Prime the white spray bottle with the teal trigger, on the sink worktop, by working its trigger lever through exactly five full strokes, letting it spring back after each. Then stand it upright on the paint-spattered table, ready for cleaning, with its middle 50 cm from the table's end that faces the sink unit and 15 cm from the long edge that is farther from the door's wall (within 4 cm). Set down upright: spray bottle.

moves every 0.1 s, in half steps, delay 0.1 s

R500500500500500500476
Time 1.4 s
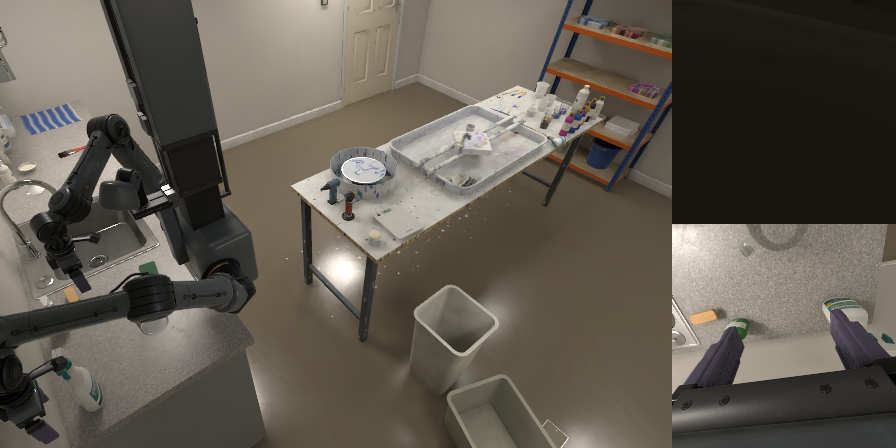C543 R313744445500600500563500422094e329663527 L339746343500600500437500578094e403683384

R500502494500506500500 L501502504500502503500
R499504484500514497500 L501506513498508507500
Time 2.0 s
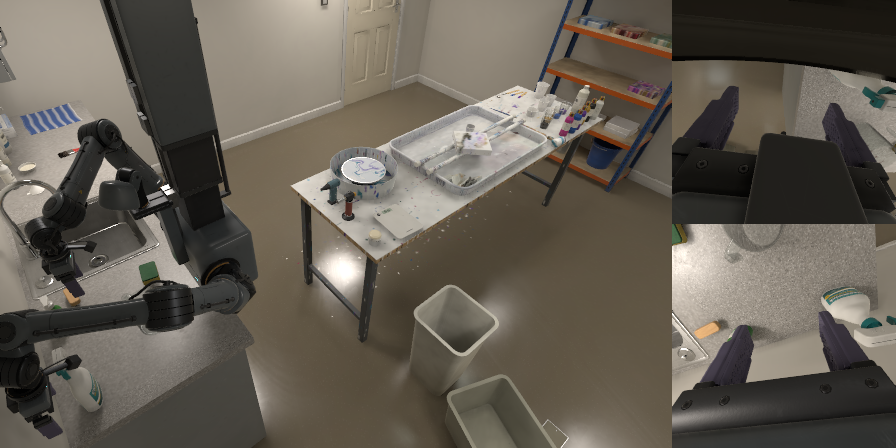C543 R313745439503600499545498411070e324665522 L340748347488599499447495585094e415683379

R499510462499536496500 L502510534497520523500
R498508463500536494500 L502510534497522523500
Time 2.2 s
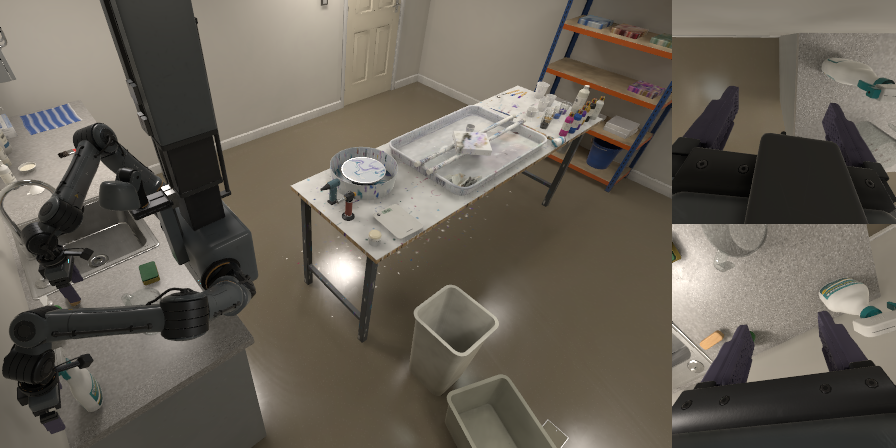C543 R313746435505600498532497405070e321667518 L340749351480598498454492589094e424685375

R499508462500536494500 L502510534498522521500e561542466
R499508462499536496500 L501508533498522521500e557546467
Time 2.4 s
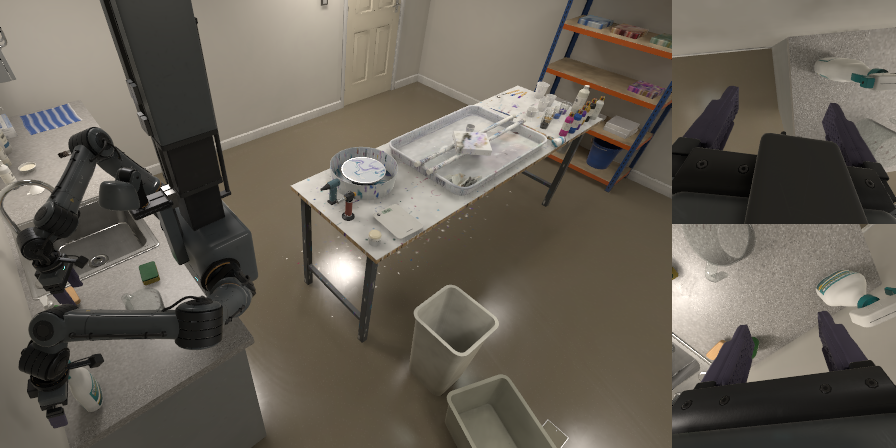C543 R313747431507600498519497402070e319668514 L340750355472596499463490592094e432688372

R499508462499536496500 L501510533497522523500e556548471
R499508462499536496500 L502510534497520523500e551552473
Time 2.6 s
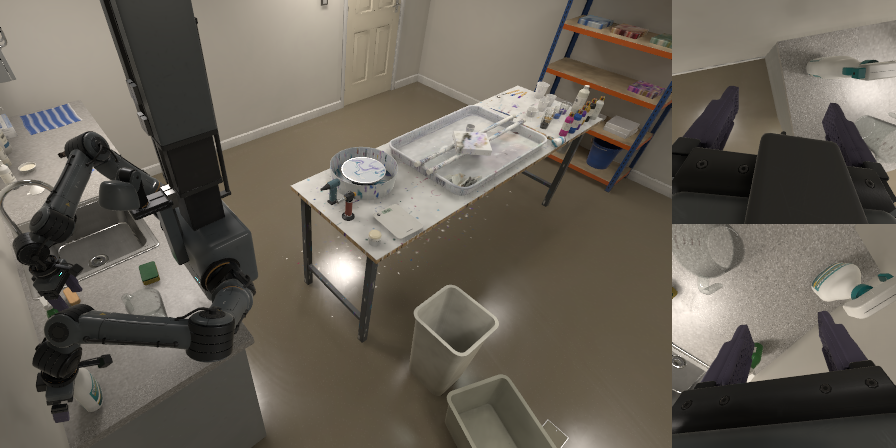C543 R312748426508600496505496400070e317670511 L340751359464593501472488595094e438693368

R498508463499536496500 L502510534498520521500e549552475
R498508463499536496500 L502508534498522521500
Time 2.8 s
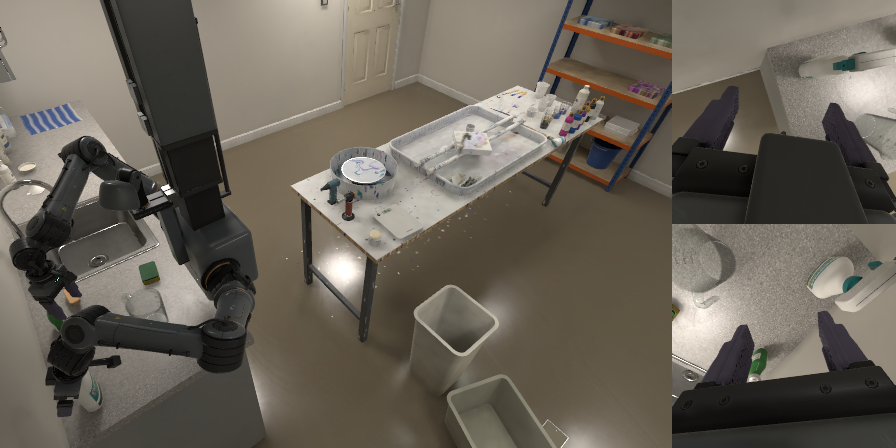C543 R312749422509599495491496401070e315672507 L340752362456590503480487597094e444699365

R499508462499536496500 L504508535497522523500
R499508462497536494500 L504510535497520523500
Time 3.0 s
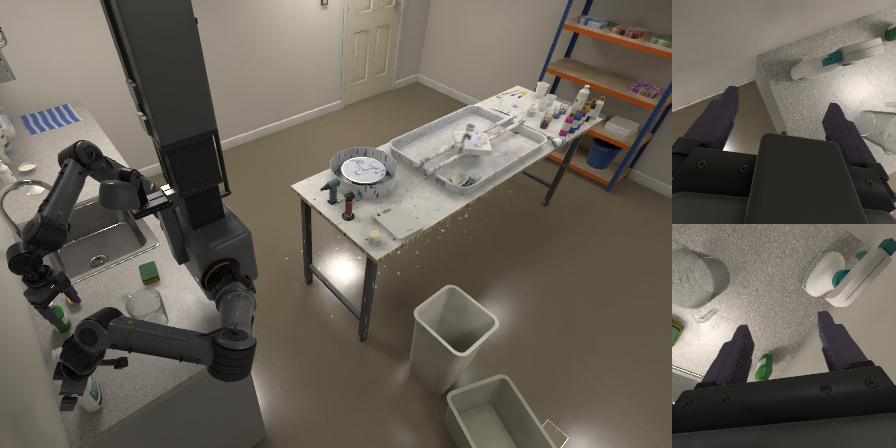C543 R312750418510599493477496403070e314674504 L340753366449586506490487599094e449704363

R498508463497536494500 L504510535498522521500
R496508462499534496500 L502508534498522521500
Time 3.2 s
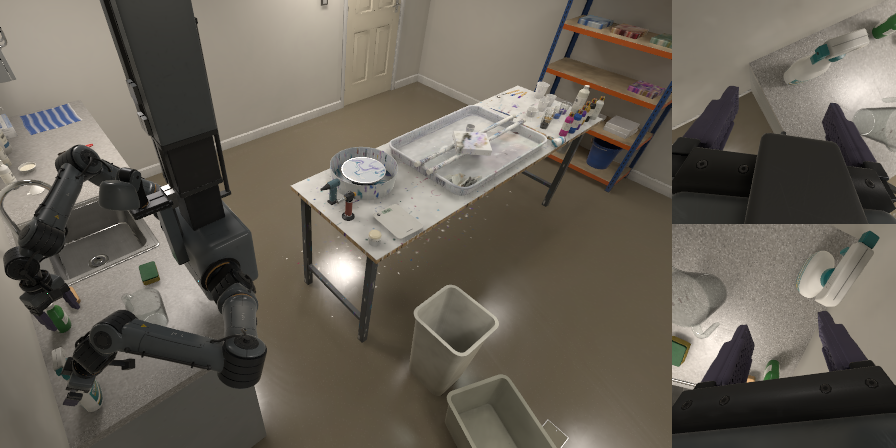C543 R312751414511599491463496407070e312676501 L341754370442581509498488599094e454709362

R499508462499534496500 L502508534497520523500
R499508462499536496500 L504508535497522523500
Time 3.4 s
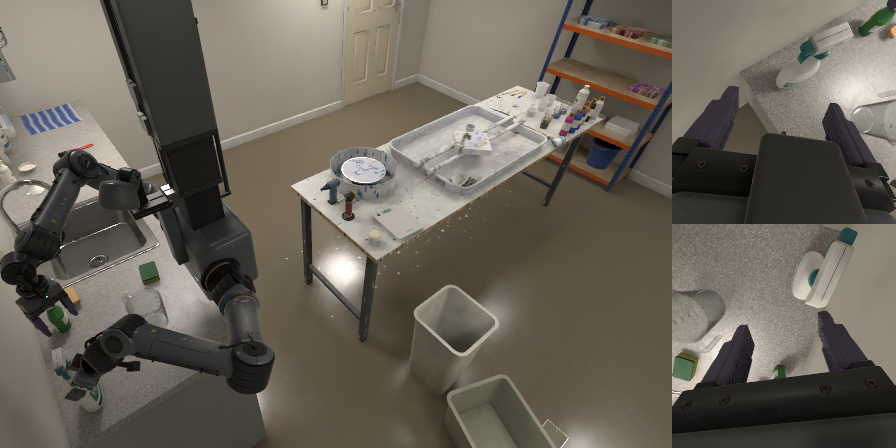C543 R312751409511599489451496413070e311678498 L341755374437576513508490599094e458714361

R498508463499536496500 L505508537498522521500
R499508462499536496500 L504508535498522521500
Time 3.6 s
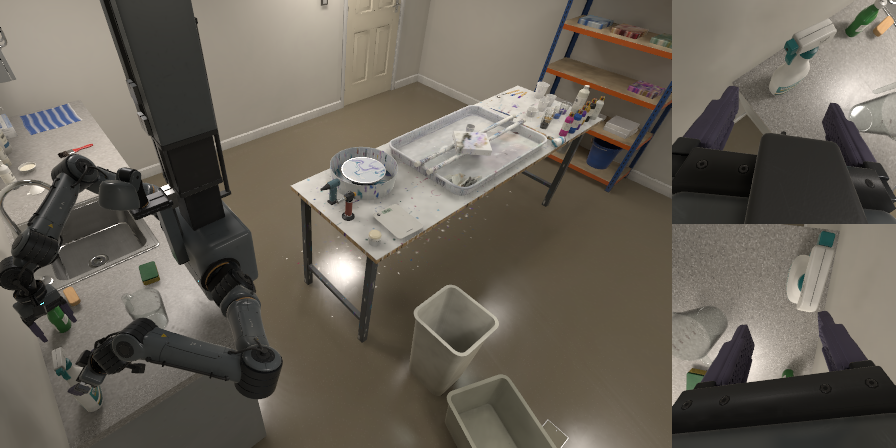C543 R312752404511598487436497423070e311682493 L342756379431570519519492598094e464722361

R498508463500536494500 L504508533495520521500
R498508463499534496500 L505508531497518520500
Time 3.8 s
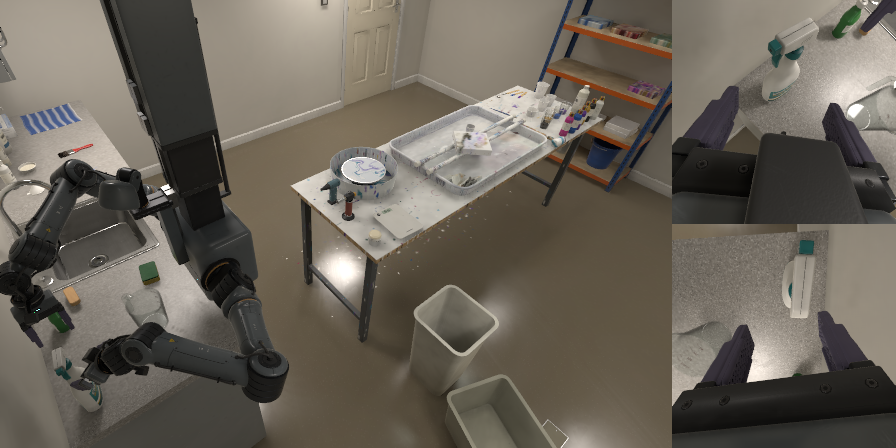C543 R311753401512598486429498430070e311683491 L342757382428566522525495597094e466724361

R498506469499528496500 L504506527498516516500
R498506477500520497500 L502504520500512511500
